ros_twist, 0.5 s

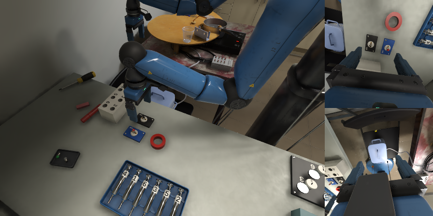R 644 -80 176, 0 0 -100, 0 -100 0, 94. L 411 305 131, 0 0 -100, 0 100 0, 94. Base. Camera 169 644 606, 27 -60 -76, -91 -41 0

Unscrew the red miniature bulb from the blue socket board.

right_twist: {linear: {x: 0.000, y: 0.000, z: 0.000}, angular: {x: 0.00, y: 0.00, z: 0.00}}
right_gripper: {position: 0.094}
left_twist: {linear: {x: 0.000, y: 0.000, z: 0.000}, angular: {x: 0.00, y: 0.00, z: 0.00}}
left_gripper: {position: 0.094}
cmd_vel: {linear: {x: 0.013, y: 0.004}, angular: {z: -0.022}}
